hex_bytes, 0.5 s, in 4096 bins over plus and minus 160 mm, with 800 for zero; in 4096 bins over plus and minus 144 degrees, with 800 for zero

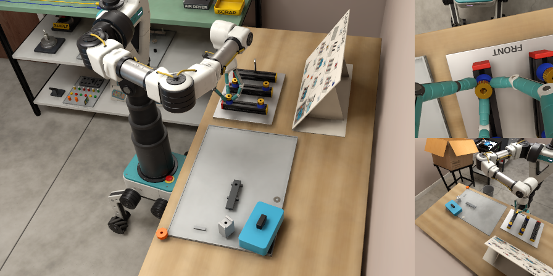R -41 1299 1448, 0 100 0, 84 0 55, 22, tips 0 -18 200, 15 8 200, -15 9 200. Base. Camera 1375, -7 72 69, 100 9 0

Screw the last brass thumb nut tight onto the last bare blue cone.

8027F87FF805800B30F9F8008E47B671778479C8DA76E795800800800
